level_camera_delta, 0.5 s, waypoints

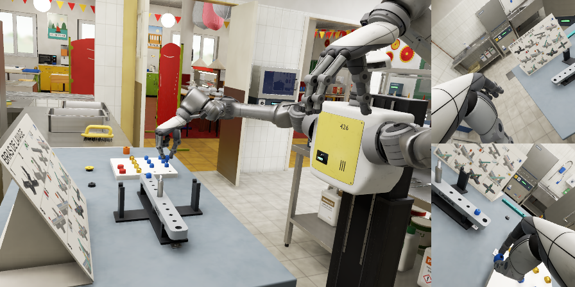R -150 343 1225, 0 100 0, -89 0 -46, 4, tips 16 35 134, 18 63 135, 7 48 72, -11 44 63. L 215 54 598, 0 100 0, 93 0 38, 104, tips 9 10 133, 25 -112 135, 7 -113 135, -11 -113 131. Base. Camera 440, 2 23 97, 100 -9 0

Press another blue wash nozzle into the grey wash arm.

R484478388500499500496t502521493i503480492m500501496r500502497 L501500500500500500500 B500500500
